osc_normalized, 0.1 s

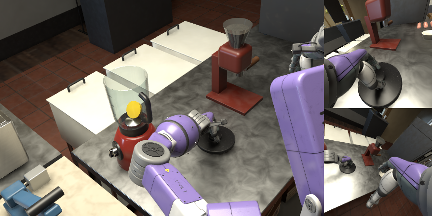R 481 -50 409, 0 0 -100, 100 0 0, 96, tips 15 -12 123, 21 106 124, 4 106 125, -13 107 122. L 691 140 44, 10 -36 -93, -99 -2 -10, 41, tips 16 -17 124, 21 -71 125, 3 -75 125, -12 -73 122. Camera -298 280 977, 78 4 -62, -2 -100 -9

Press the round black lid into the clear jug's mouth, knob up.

[0.000, 0.000, 0.000, 0.000, 0.000, 0.000, -1.00, 0.000, 0.000, 0.000, 0.000, 0.000, 0.000, 0.000, 0.000, 0.000, 0.000, 0.000, 0.000, -0.004, 0.004, 0.050, 0.000, 0.000, 0.000, 0.50, 0.000, 0.000, 0.000, 0.000, 0.000, 0.000, 0.000, 0.000, 0.000, 0.000, 0.000, 0.000]
